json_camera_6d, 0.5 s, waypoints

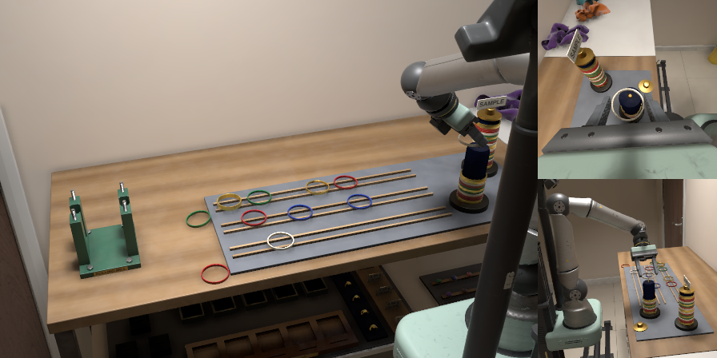R 455 -99 1377, 67 45 59, 37 49 -79, 59. Camera 856, -2 -85 -53
{"arm": {"position": [0.455, -0.099, 1.377], "rotation": [0.644, -0.748, -0.159, 0.373, 0.488, -0.789], "gripper": 0.059}}

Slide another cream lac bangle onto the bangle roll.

{"arm": {"position": [0.474, -0.098, 1.379], "rotation": [0.648, -0.743, -0.167, 0.361, 0.492, -0.792], "gripper": 0.053}}
